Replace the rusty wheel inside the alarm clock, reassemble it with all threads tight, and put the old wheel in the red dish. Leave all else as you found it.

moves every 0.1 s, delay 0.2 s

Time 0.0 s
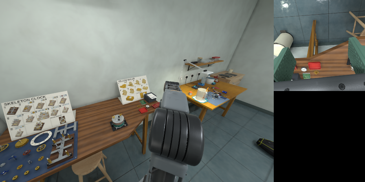C528 R552610365500600499417500444094e524548286 E465528

hold
B501500497
B502500488
B504500474
B506500460
R501500500 B508500449
B509499440
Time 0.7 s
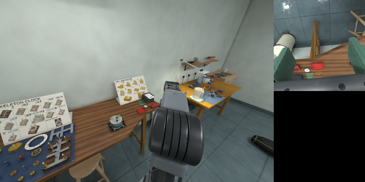C528 R552610365500600499417500444094e524548286 E465528

B510499431
B511499425
B512499422
B513499420
R501500500 B513499420
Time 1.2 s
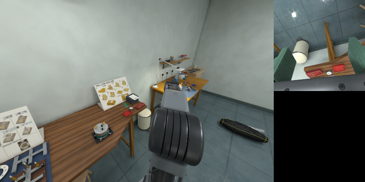C528 R552610365500600499417500444094e524548285 E465528

B512499422
B511499427
B510499433
R499500500 B509499442
B508499453
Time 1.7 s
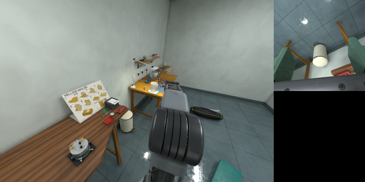C528 R552610365500600499417500444094e524548285 E465528

B506500465
B504500477
R499500500
B508500498
B522500501
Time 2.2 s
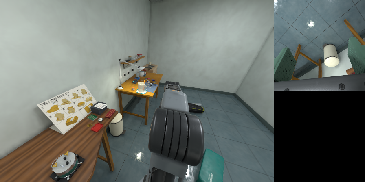C528 R552610365500600499417500444094e524548286 E465528

B539500500
B549500501
B552500501
B547500501
B536500500
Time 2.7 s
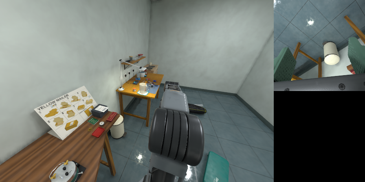C528 R552610365500600499417500444094e524548286 E465528

B520500500
hold
hold
hold
hold
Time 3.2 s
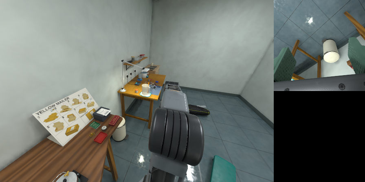C528 R552610365500600499417500444094e524548286 E465528

B500500500 E504502
E522510
E552524
E587540
E616553
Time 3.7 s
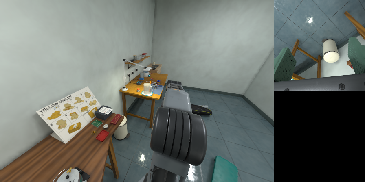C529 R557610363500600499415500447094e526548285 E467529

E633561
E635562
E621555
E592542
E556526
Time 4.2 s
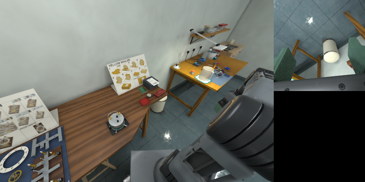C545 R624604309500600499400500505094e554542263 E502545

hold
hold
hold
hold
hold
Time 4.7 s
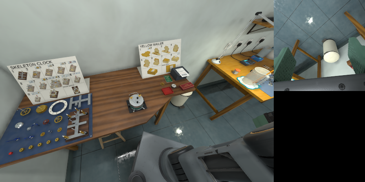C552 R641602277500600500405500531094e561540251 E517552

hold
R491502509500502500460
R480505519500505500460
R467508530500508500460
R458510536500510500500
R453511539500510500500
R451511539501510501460
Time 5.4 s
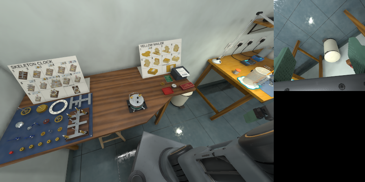C552 R635603282500600499406500535094e557539250 E517552

R451511537501511501460
R450511535501511501460
R448510534501511501460
R447510532501511501500
R446511530500511501500
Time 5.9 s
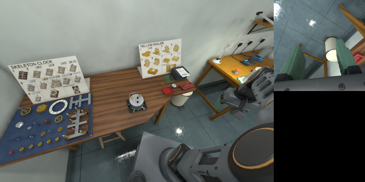C552 R608610304500600499416501554051e550539245 E517552

R445511529500511501500
R444511528501511501500
R443511526501511501500
R443511524500510501500
R442511523500510501500
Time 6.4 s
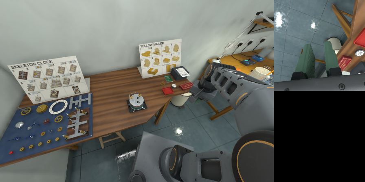C552 R581615319500600499428501569020e551539244 E517552

R441511521501511501500
R441511519501511501500
R441512518500511501500
R440513516500511501500
R439512514500511501500
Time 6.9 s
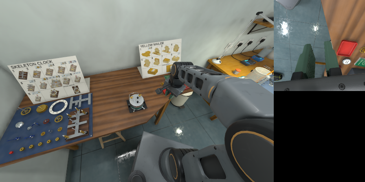C552 R554620330501600500441501580020e552539252 E517552

R439512511500511501500
R439513509500511501500
R440514508501511501500
R446514506501509501500
R455514504500508501500
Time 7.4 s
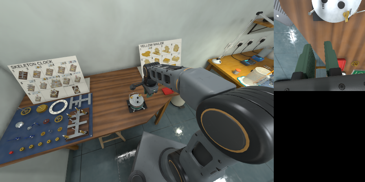C552 R520627338501600499459501591020e546542265 E517552

R468512502500506501500
R479510501500504501500
R490505501
hold
R500500500
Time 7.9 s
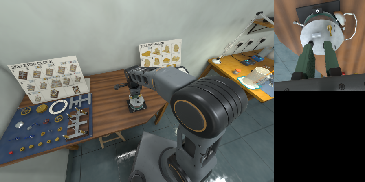C552 R499634340500600500471500596020e537545274 E517552

hold
R501500501
R507501505
R515503511
R523507517500501500500
R526510521
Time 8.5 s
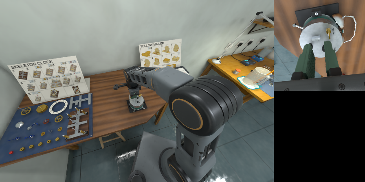C552 R499634340500600500472500596020e537546274 E517552

R522514518
R515517512
R507517505
R502513502500500499480
R500508500
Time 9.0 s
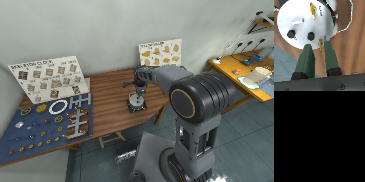C552 R510640349500600500472500596020e538548280 E517552

hold
hold
hold
hold
hold
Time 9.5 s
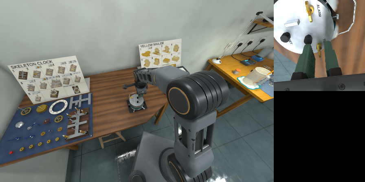C552 R511644349500600500472500596020e538549282 E517552

hold
hold
hold
R500500500500496501500
R500500500500477501500
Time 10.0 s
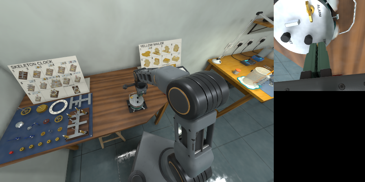C552 R511644349500600500472501596001e538549282 E517552

R500500500500456500500
R500500500500444500500
R500500500500441500500
R500500500501441500500
R500500500501441500500
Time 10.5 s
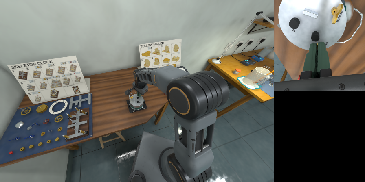C552 R511644349500600500421500561001e538549282 E517552

R500500500500441500500
R500500500500441500500
R501500500501442500500
R501500500501442500500
R501500500501441500500
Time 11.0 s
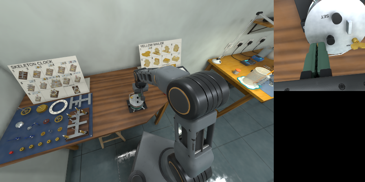C552 R511644349500600500404500471001e538549282 E517552

R501500500501441500500
R501500500501442500500
R501500500501442500500
R501500500500441500500
R501500500500441500500
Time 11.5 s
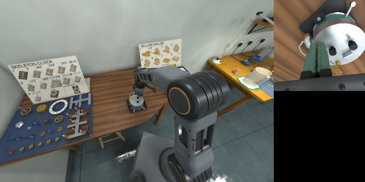C552 R511644349500600500487500401001e538549282 E517552

R501500500501441500500
R501500500501441500500
R501500500501442500500
R501500500501442499500
R501500500501441499500
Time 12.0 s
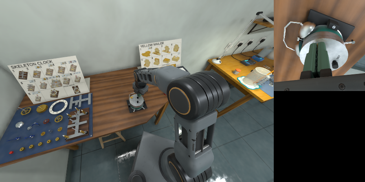C552 R511644349500600500580500440001e538549282 E517552

R501500501501445499528
R500500501501465500500
R500500501500486500500
hold
hold
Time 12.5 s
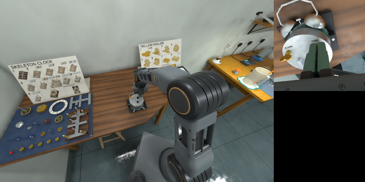C552 R511644349500600499598500517001e538549282 E517552

hold
hold
hold
R500500499500504500500
R501500499500525500500
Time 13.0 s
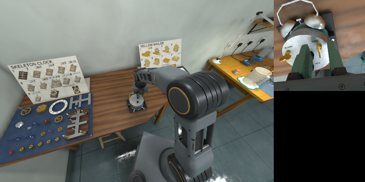C552 R511644349500600499598500520029e538549282 E517552

R500500500500548500500
R500500501500560500500
R500500500500562500500
R500500500500563500500
R500500500500563500500
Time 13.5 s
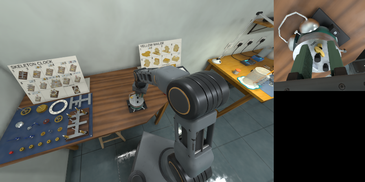C552 R511644349500600500589500454029e538549282 E517552

R500500500500563500500
R500500500500562500500
R500499500500563500500
R500500500499563501500
R500500500499563501500
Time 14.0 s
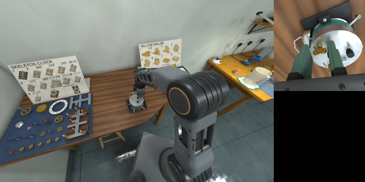C552 R511644349500600500497500400029e538549282 E517552

R501500500500562500500
R500500500500562500500
R500500499500563500500
R500500500499563500500
R500500500500563500500
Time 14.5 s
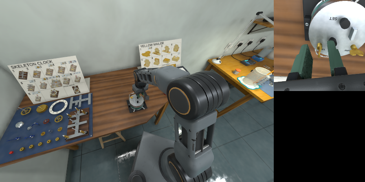C552 R511644349500600500409500460029e538549282 E517552

R500500500500563500500
R500499500500562501500
R500499500500562501500
R501500500500563500500
R500500500500563500500
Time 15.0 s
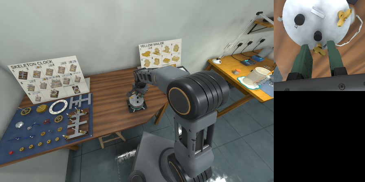C552 R511644349500600500424500565029e538549282 E517552

R500500500500563500500
R500500500500562500500
R500500500500562501500
R500500500500563501500
R500500500499559500500
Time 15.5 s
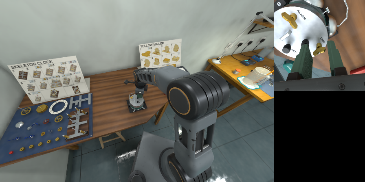C552 R511644349500600500526500597029e538549282 E517552

R500500500499538500500
R500500500500515500500
hold
hold
R500500500500499500471
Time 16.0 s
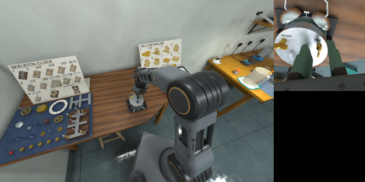C552 R511644349500600500581500558029e538549282 E517552

hold
hold
hold
hold
hold
R500500500500496500500
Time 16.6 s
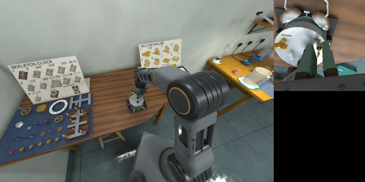C552 R511644349500600500581500559009e538549282 E517552

R500500500500475500500
R500500500500453500500
R500500500500440500500
R500500500501438500500
R500500500501437500500
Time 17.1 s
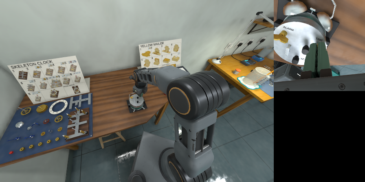C552 R511644349500600500557500582001e538549282 E517552

R500500500500437500500
R500500500500437499500
R500500500500437499500
R500500500500437500500
R500500500500438500500
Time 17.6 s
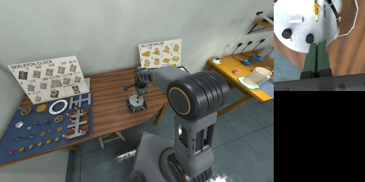C552 R511644349500600500450500587001e538549282 E517552

R500500500501438500500
R500500500501437500500
R501500500501437499500
R501500500501437499500
R501500500501437500500
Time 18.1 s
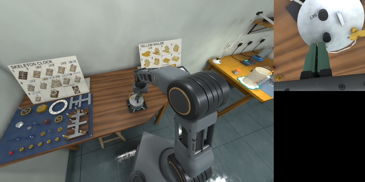C552 R511644349500600500400500492001e538549282 E517552

R500500500500438500500
R500500500501438500500
R500500500501437500500
R500500500501437500500
R501500500500437500500
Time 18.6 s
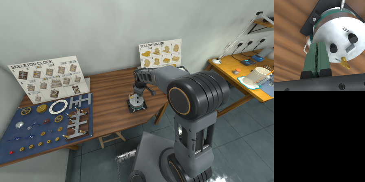C552 R511644349500600500464500407001e538549282 E517552

R501500500500437499500
R501500500501437499500
R501500500501438500500
R501500500501438500500
R500500500501437499500
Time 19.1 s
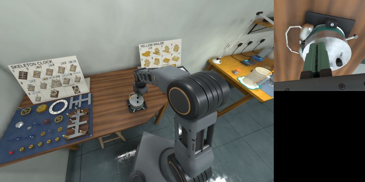C552 R511644349500600500569500427001e538549282 E517552

R500500500501441499528
R500500500501462499500
R500500501501485500500
hold
R501500500
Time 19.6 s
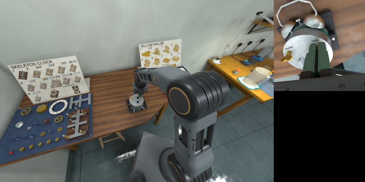C552 R511644349500600499598500517007e538549282 E517552

hold
R500500500500504500500
R500500500500525500500
R500500500500548500500
R500500500500560500500
